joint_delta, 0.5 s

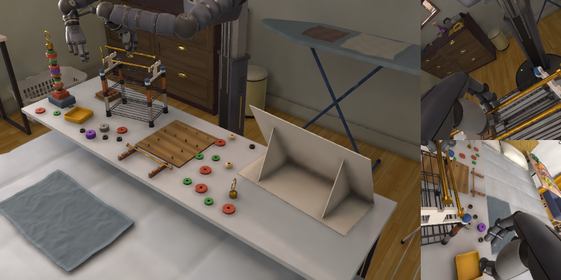R joints 81 19 -85 52 112 -64 -55, 660 -60 275, 0 0 -100, 17 98 0, 27, tips 15 26 124, 24 68 125, 6 68 125, -10 40 66, -21 39 60. L joints 77 22 -73 74 113 -101 -92, 497 70 312, -1 0 -100, 84 55 -1, 3, tips 15 -37 124, 24 -55 125, 6 -56 125, -10 -42 58, -22 -41 53. Torso joints 815. Base. Camera 1143 1618 982, -47 -68 -57, -83 56 0

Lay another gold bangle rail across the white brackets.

R500500500501500500500499t500501500i500500500m500500500r500500500l499500500 L469497489493473524497497t502494498i499504498m500503499r500500500l501500500 B500500500
